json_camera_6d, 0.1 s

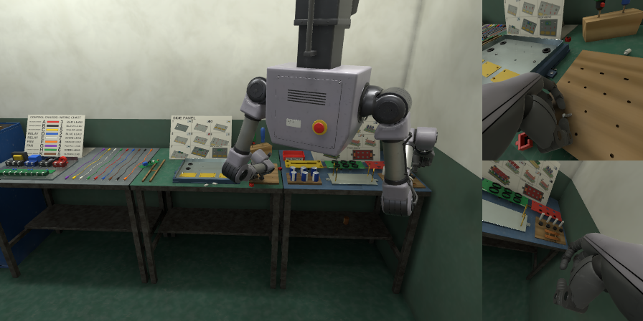R 764 48 1344, 1 92 40, 56 -34 75, 6, tips 15 32 108, 22 62 110, 5 43 75, -11 40 66, -27 37 60. L 101 107 1760, 36 75 55, 70 16 -69, 7, tips 16 -31 108, 22 -62 109, 5 -44 74, -11 -40 66, -27 -37 60. Base. Camera 1599, -1 -92 -40
{"right": {"position": [0.764, 0.048, 1.344], "rotation": [-0.828, -0.216, 0.517, 0.560, -0.341, 0.755], "gripper": 0.006, "thumb": [0.015, 0.032, 0.108], "index": [0.022, 0.062, 0.110], "middle": [0.005, 0.043, 0.075], "ring": [-0.011, 0.040, 0.066], "little": [-0.027, 0.037, 0.060]}, "left": {"position": [0.101, 0.107, 1.760], "rotation": [0.610, -0.637, 0.471, 0.703, 0.162, -0.692], "gripper": 0.007, "thumb": [0.016, -0.031, 0.108], "index": [0.022, -0.062, 0.109], "middle": [0.005, -0.044, 0.074], "ring": [-0.011, -0.040, 0.066], "little": [-0.027, -0.037, 0.060]}, "base": [0.000, 0.000, 0.000]}

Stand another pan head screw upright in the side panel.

{"right": {"position": [0.764, 0.048, 1.344], "rotation": [-0.828, -0.215, 0.517, 0.560, -0.341, 0.755], "gripper": 0.006, "thumb": [0.016, 0.031, 0.108], "index": [0.023, 0.062, 0.110], "middle": [0.005, 0.043, 0.074], "ring": [-0.011, 0.040, 0.066], "little": [-0.027, 0.037, 0.060]}, "left": {"position": [0.101, 0.111, 1.762], "rotation": [0.610, -0.637, 0.471, 0.703, 0.162, -0.692], "gripper": 0.007, "thumb": [0.016, -0.031, 0.108], "index": [0.022, -0.062, 0.110], "middle": [0.005, -0.044, 0.074], "ring": [-0.011, -0.040, 0.067], "little": [-0.027, -0.038, 0.060]}, "base": [0.000, 0.000, 0.000]}
